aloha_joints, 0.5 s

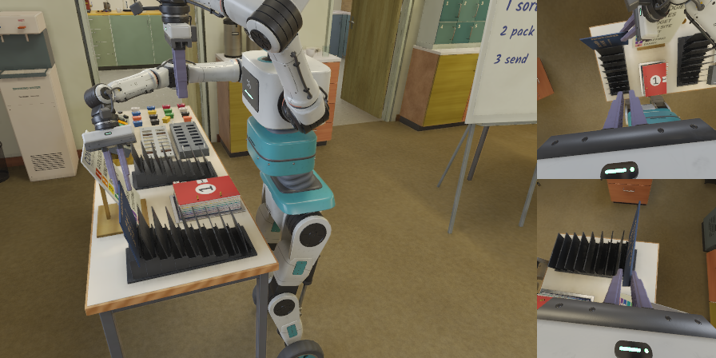R joints 92 -6 -93 41 -60 73 -49, 543 144 1006, -12 49 -86, 99 6 -10, 18. L joints 150 31 -111 94 -40 101 -118, 361 146 1267, 0 0 -100, 6 -100 0, 14. Torso joints 399. Base. Camera 425 1107 1540, -26 -83 -49, -96 29 3
[2.611, 0.546, -1.936, 1.647, -0.704, 1.755, -2.066, 0.11, 1.607, -0.103, -1.630, 0.722, -1.042, 1.276, -0.856, 0.14, 0.399, 0.000, 0.000, 0.000]

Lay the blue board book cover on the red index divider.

[2.611, 0.546, -1.936, 1.647, -0.704, 1.755, -2.066, 0.11, 1.607, -0.102, -1.630, 0.722, -1.042, 1.277, -0.856, 0.00, 0.399, 0.000, 0.000, 0.000]
